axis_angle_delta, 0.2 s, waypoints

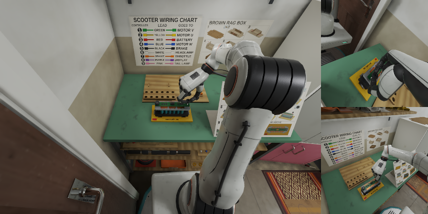R 513 -29 108, -2 4 -100, -29 96 4, 8, tips 25 45 154, 25 86 156, 9 64 89, -14 61 79, -31 60 72. Base. Camera 20 152 635, 66 -3 -75, -5 -100 0

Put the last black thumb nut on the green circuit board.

position: 0.0 -0.1 -0.4; rotation: -0.02 -0.93 -0.36 0.2; gripper: 0.0; thumb: 0.1 0.9 -0.3; index: 0.2 -0.9 -0.4; middle: 0.0 -0.1 0.0; ring: 0.0 0.0 0.0; little: 0.1 0.0 0.0
base: 0.0 0.0 0.0
